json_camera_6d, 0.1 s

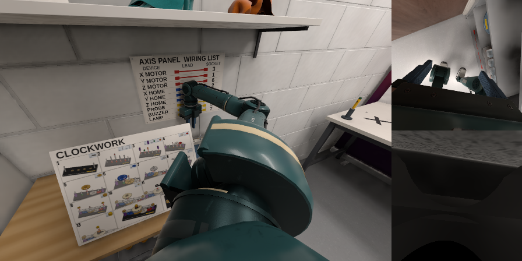R -25 -19 734, -1 83 56, 73 -38 56, 23. L -284 599 272, -8 77 63, 18 -61 77, 110. Base. Head -72 34. Camera 1312, 0 -82 -57
{"right": {"position": [-0.025, -0.019, 0.734], "rotation": [-0.679, -0.416, 0.604, 0.734, -0.379, 0.564], "gripper": 0.023}, "left": {"position": [-0.284, 0.599, 0.272], "rotation": [-0.981, -0.174, 0.085, 0.176, -0.613, 0.770], "gripper": 0.110}, "base": [0.000, 0.000, 0.000], "head": [-1.260, 0.601]}

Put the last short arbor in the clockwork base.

{"right": {"position": [0.013, -0.012, 0.760], "rotation": [-0.680, -0.415, 0.605, 0.734, -0.383, 0.561], "gripper": 0.023}, "left": {"position": [-0.284, 0.599, 0.272], "rotation": [-0.981, -0.174, 0.086, 0.176, -0.613, 0.770], "gripper": 0.110}, "base": [0.000, 0.000, 0.000], "head": [-1.258, 0.601]}
